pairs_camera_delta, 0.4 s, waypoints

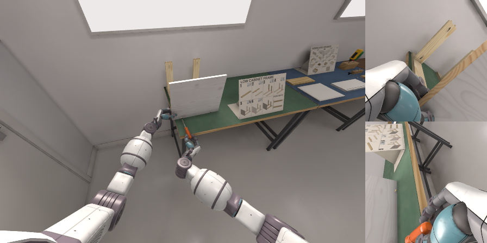R 45 110 905, -29 -67 69, 82 20 54, 18, tips 25 39 153, 34 80 155, 9 74 153. L -66 -60 997, 88 -13 45, 42 66 -63, 12, tips 22 -42 153, 34 -74 155, 9 -75 154. Base. Head 2 46. Camera 1536, 0 -70 -72

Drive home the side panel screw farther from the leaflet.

R: position x=+0 y=+1 z=-1 rotation rx=+0.5 ry=+0.7 rz=-1.4 grip=+12 thumb thumb_x=-3 thumb_y=-6 thumb_z=+0 index index_x=+0 index_y=+4 index_z=+0 middle middle_x=+0 middle_y=+8 middle_z=+1 | L: position x=+1 y=+1 z=-1 rotation rx=-0.1 ry=+0.2 rz=+0.1 grip=-11 thumb thumb_x=+4 thumb_y=-25 thumb_z=-9 index index_x=-3 index_y=+16 index_z=-6 middle middle_x=-1 middle_y=+16 middle_z=-8 | base forward=+0 left=+0 turn_left=+0.0
